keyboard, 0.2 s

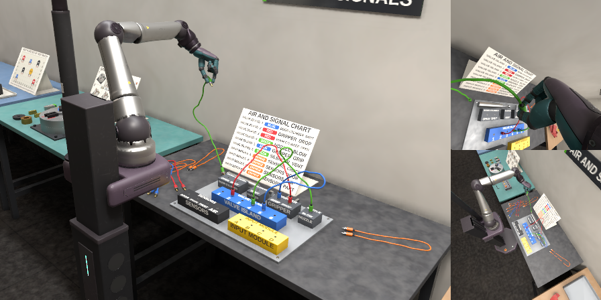R -53 470 1809, 12 94 -32, 94 0 34, 2, tips 17 34 124, 16 58 126, 6 45 63, -10 44 56, -22 42 51. Base. Camera 1726, 1 40 92, 100 -2 0

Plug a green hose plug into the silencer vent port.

> d1 r47 s7 q1 x2 thumb 1 6 -4 index 1 -6 -4
